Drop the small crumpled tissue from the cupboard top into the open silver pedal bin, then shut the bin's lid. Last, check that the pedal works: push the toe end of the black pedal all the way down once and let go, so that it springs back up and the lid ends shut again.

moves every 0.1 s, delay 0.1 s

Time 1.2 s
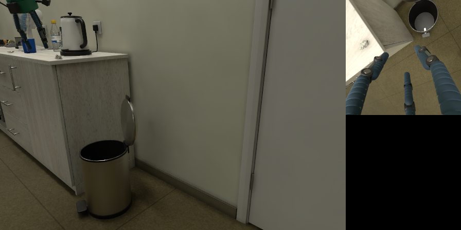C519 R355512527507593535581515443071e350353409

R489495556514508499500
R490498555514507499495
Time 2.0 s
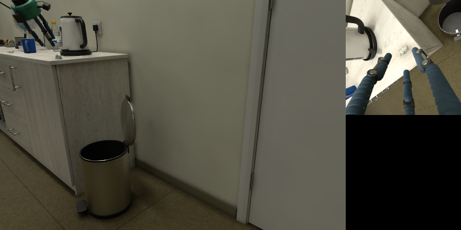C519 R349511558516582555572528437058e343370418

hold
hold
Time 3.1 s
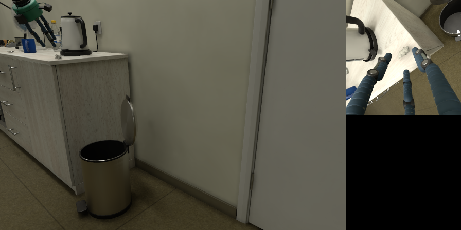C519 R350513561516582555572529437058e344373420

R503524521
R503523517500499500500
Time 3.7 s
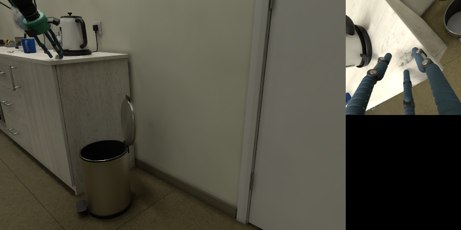C519 R351526571515582555573528437058e344385431

hold
R501499500500500500460
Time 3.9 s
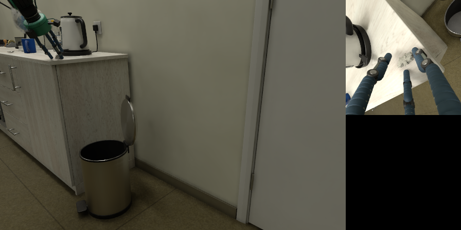C519 R351527571515582555573528437058e344386431

R501500500500500500460
R500500500500500500460
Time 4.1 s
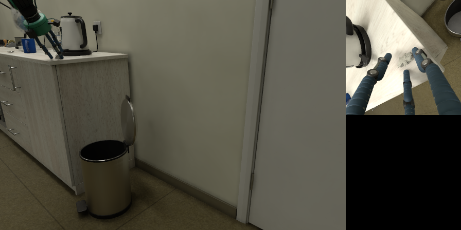C519 R351527571515582555573528437058e344386431

hold
R500500500500500500460
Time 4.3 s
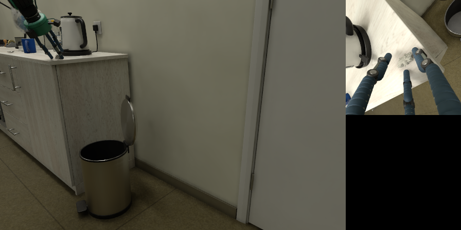C519 R351527571515582555573528437057e344386431

R500500500500500500472
hold
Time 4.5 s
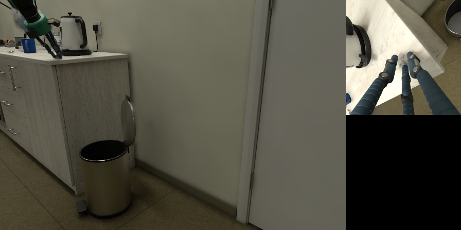C519 R351527571515582555573528437027e344386431

hold
hold
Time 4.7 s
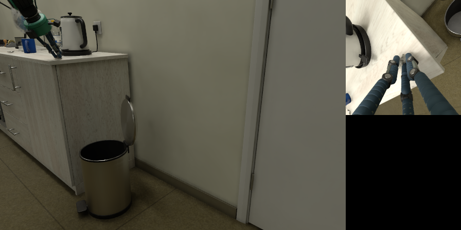C519 R351527571515582555573528437018e344386431

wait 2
R501501500
R500503500
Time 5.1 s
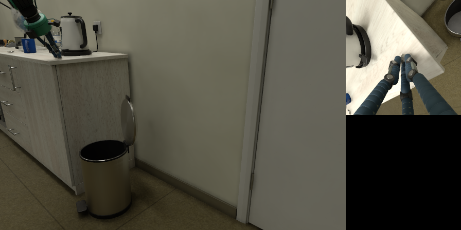C519 R351527571515582555573528437012e344386431

R500505499
R500504499
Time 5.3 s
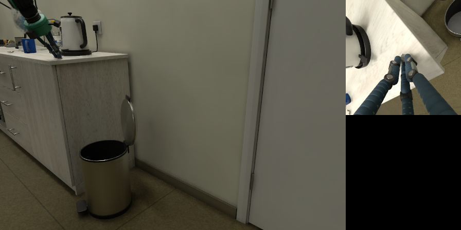C519 R351528571515582555573528437012e344387432

hold
hold
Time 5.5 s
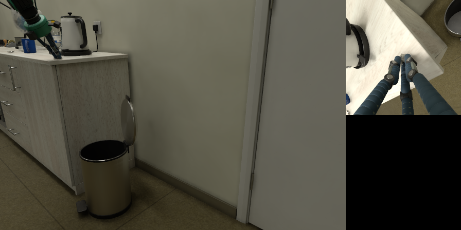C519 R351529571515582555573528437012e344387432

R500500500500500500494
R500500500500500500494
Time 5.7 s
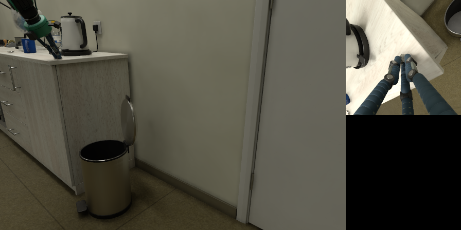C519 R351529571515582555573528438012e344387432

R500500500500500500494
hold
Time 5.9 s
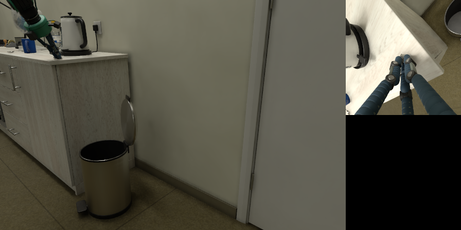C519 R351529571515582555573528438006e344387432

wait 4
R500500500500500500490
hold
hold
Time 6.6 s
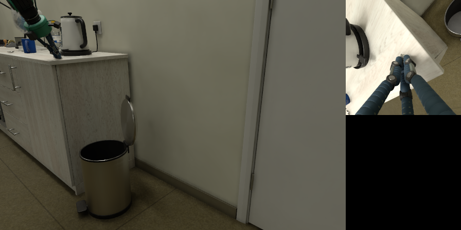C519 R351529571515582555573529438006e344387432

hold
hold
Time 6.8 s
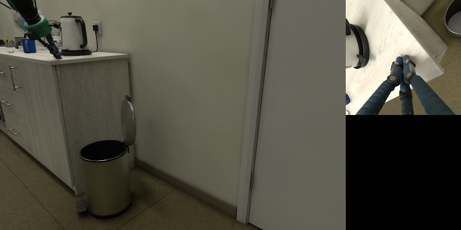C519 R351529571515582555573529438004e344387432

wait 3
R500492500
R501484499
R506475497
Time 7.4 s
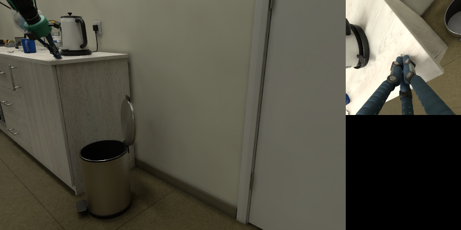C519 R351528571515582555573529438004e344387431

R510475495
R513478493
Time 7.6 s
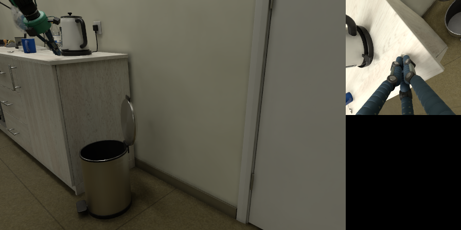C519 R352524571515582555573529438004e345383430

R512484493
R508493495
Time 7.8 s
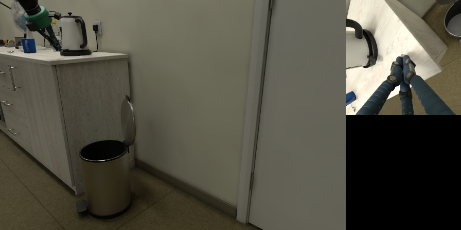C519 R355519569515582556573529438004e346379428

hold
hold
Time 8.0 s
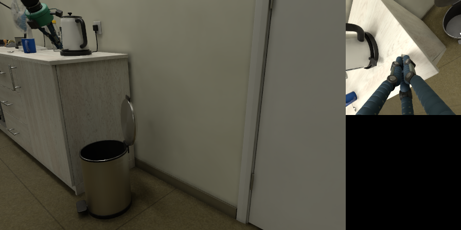C519 R356517568515582555573529438004e347377427

hold
R500499500
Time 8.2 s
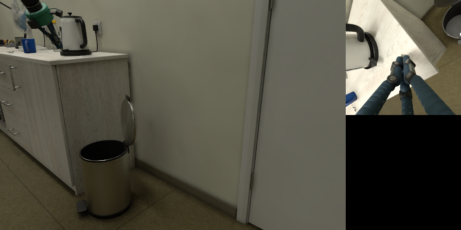C519 R357517568515582555573528437004e347377427

hold
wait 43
R508500492500499499500
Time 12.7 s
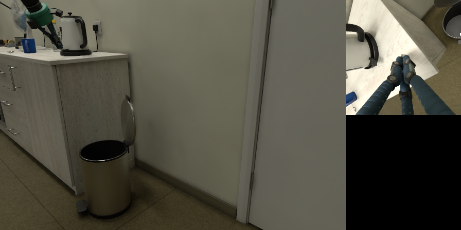C519 R357517568515582555573528438004e347377427

R518501483499498498500
R528506473499497497500
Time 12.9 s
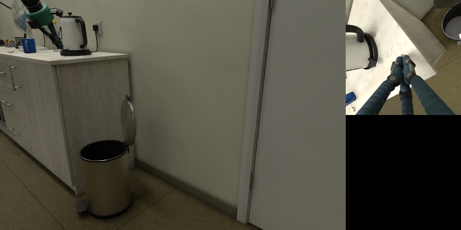C519 R359517566516582555574528438004e348376427

R534513469498496495500
R535524467497495494500
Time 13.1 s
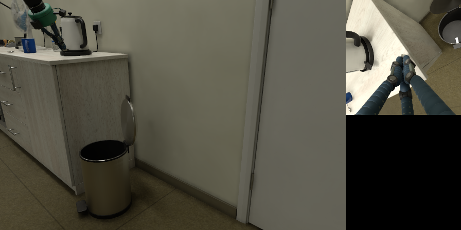C519 R363518562516582555575526439004e350374424

R534532470496495493500
R530541474496495493500
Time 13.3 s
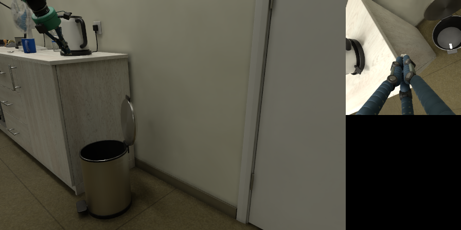C519 R371522555517582554578522442004e354375422

R527546478497494493500
R523549482497494493500
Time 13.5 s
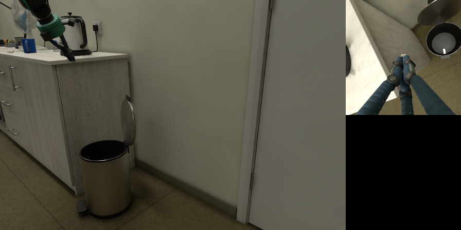C519 R379533549520583552582515445004e356379421

R520551485497495493500
R517553488497495494500
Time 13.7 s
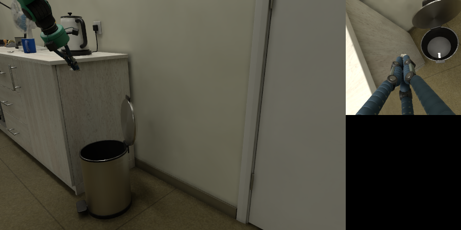C519 R383543545521583551585510449004e359386421

R515555489497495494500
R513555492498495494500
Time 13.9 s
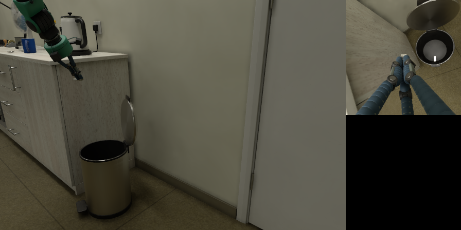C519 R387555543523584550587505452004e360395422

R512555493498496494500
R510556494498496495500
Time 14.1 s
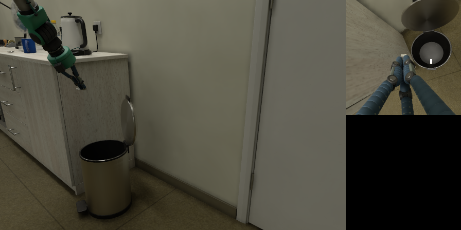C519 R389566541525584549589500455004e361405422

R509556495498495495500
R509556496497495495500
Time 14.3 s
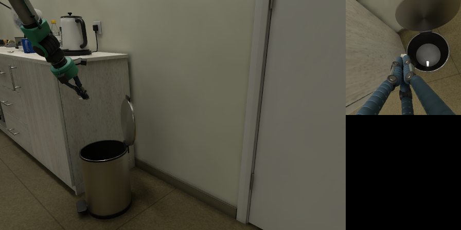C519 R391575540526584548590497456004e362415424

R509556496497495495500
R509556497498496495500
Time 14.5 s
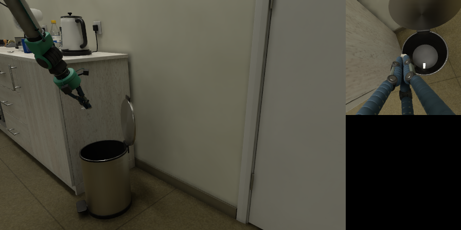C519 R394590539527584547592492461004e363425425

R508557496498496495500
R508556496498495494500
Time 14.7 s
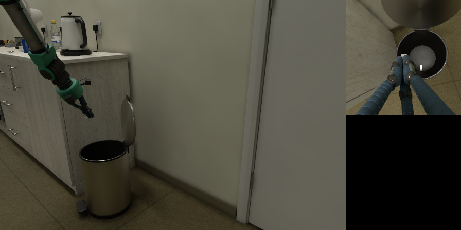C519 R395599539528584546592489463004e363435427

R508555496498495494500
R508555496498496495500
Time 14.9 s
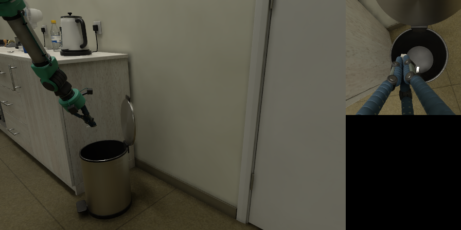C519 R397610538530584545593485466003e364446428

R508554497498496495500
R508552497498495495500
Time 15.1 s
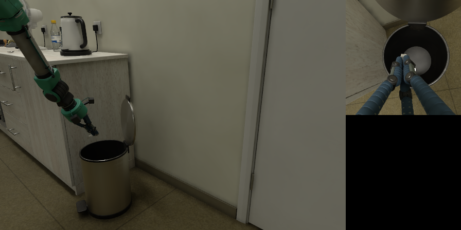C519 R399625537532584544593480470003e364457429

R508551497498496496500
R507544498499497496500
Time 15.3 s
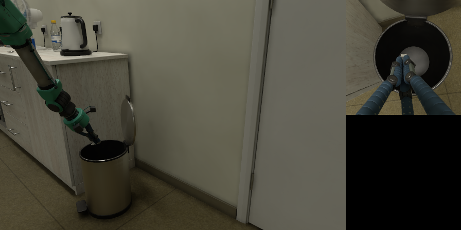C519 R401636536534583544594476474003e365468430

R505534498499497497540
R503519499500498498540
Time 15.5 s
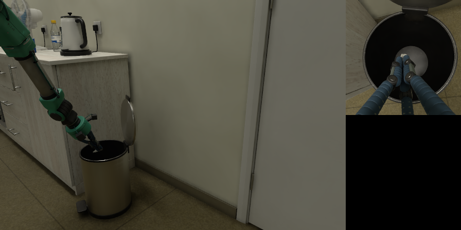C519 R402645535535583543593473476003e365477430

R502507501500499499540
R500501501500500500540
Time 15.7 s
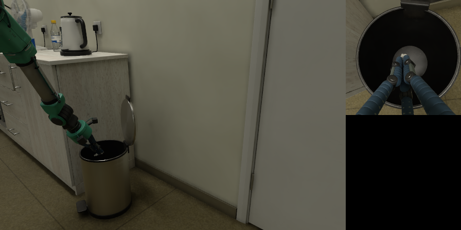C519 R403648535535583544593472478003e366482430

R500499501500500500540
R500499500500500500540
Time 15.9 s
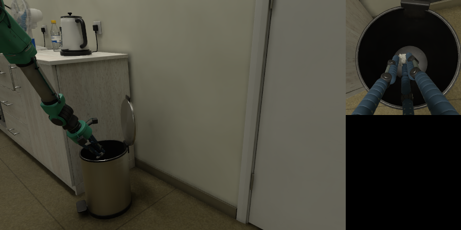C519 R403648535535583543593472478032e366483430

R500499500500500500522
hold
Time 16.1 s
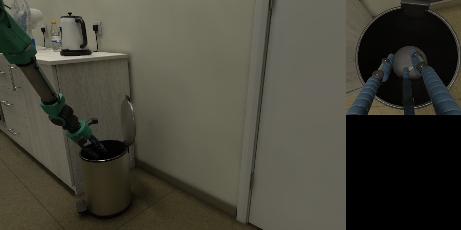C519 R403648535535583543593472478044e365482430

hold
hold
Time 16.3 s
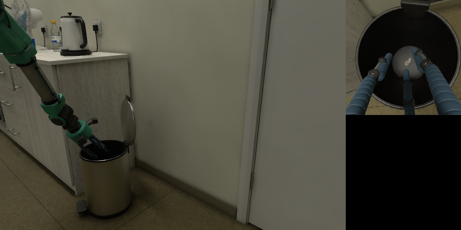C519 R403648535535583543593472478063e366482430

hold
hold
R502489501500501500500
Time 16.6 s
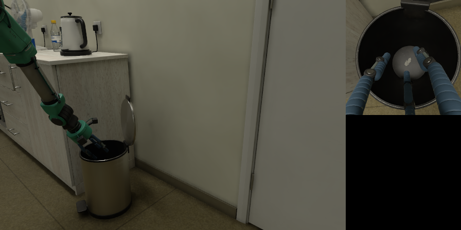C519 R403648535535583543593472478064e366482430

R505478503500503501500
R509465506500504501500
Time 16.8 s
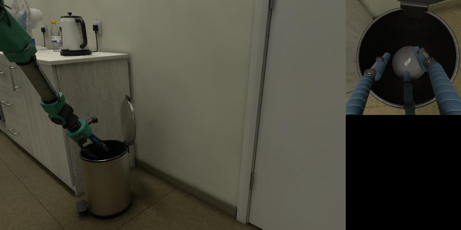C519 R403645536536583543593472477064e366481430

R511459505498505502500
R512452507498506502500
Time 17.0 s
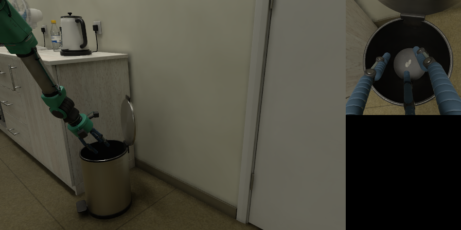C519 R405638537536583542593473474064e366475432

R513449508498507502500
R513450506498507502500
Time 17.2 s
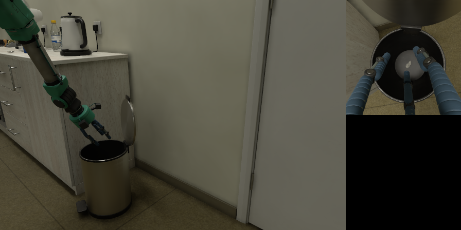C519 R408628538536584540592474470064e368464435

R513448507498507502500
R513449507497507501500
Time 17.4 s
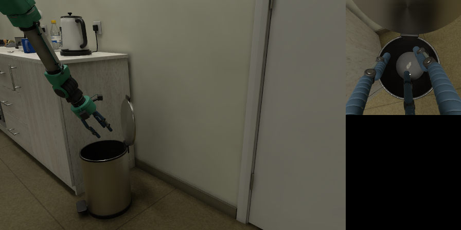C519 R410617540537585537591475466064e369453438

R513449507497507501500
R513449507498507502500
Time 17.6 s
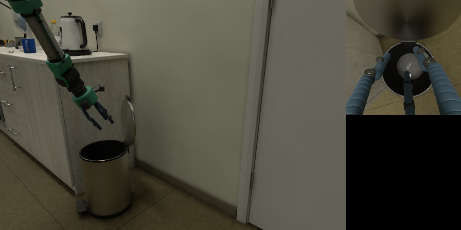C519 R413607541538586534589475462064e371443441

R514448506498507502500e506459502
R514449507498507502500
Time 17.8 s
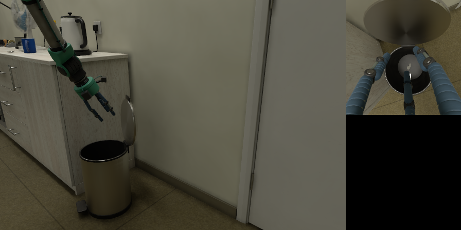C519 R415599542538586533588476459064e372433443

R515450508498507502500
R521455511497507502500
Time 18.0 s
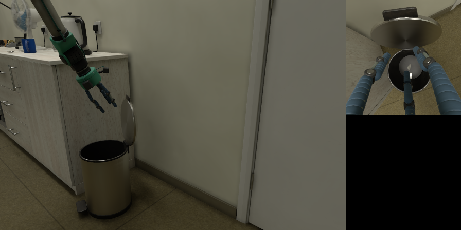C519 R419586544539587529586477454064e373425442

R528460514497507502500
R535473518498507502500
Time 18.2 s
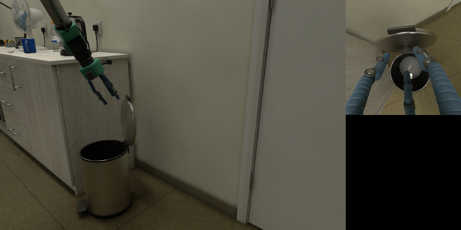C519 R423577547539588526584478450064e375418443

R538486519498506502500
R533496516498505501500
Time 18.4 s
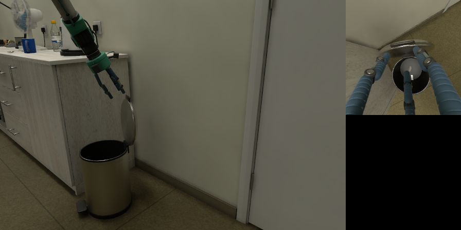C519 R431572551539589523582478446064e379416445

R525500512499503500500
R513500507
